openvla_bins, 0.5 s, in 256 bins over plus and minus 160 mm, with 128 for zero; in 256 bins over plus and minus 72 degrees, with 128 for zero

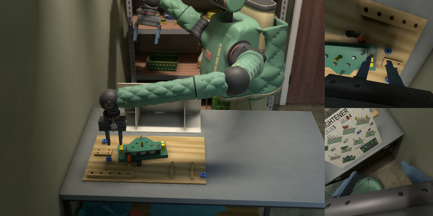R -85 -346 2092, -16 98 14, -91 -20 35, 110. L -201 145 1742, 3 85 53, -100 1 4, 39. Base. Camera 1140, -2 -85 -53

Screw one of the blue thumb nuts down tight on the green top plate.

128 128 128 128 128 128 255 106 143 128 127 97 109 91 128 128 128
